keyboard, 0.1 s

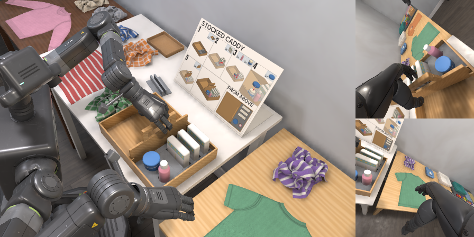R -29 729 322, 0 100 0, 94 0 33, 96, tips 15 -12 123, 21 106 124, 4 106 125, -13 107 122, -28 104 102. L -61 809 674, 26 94 23, -76 5 65, 55, tips 15 -12 124, 24 -82 125, 6 -81 125, -10 -41 67, -22 -39 59. Base. Camera 1805, 1 76 65, 100 -1 0

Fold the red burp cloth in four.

L> r10
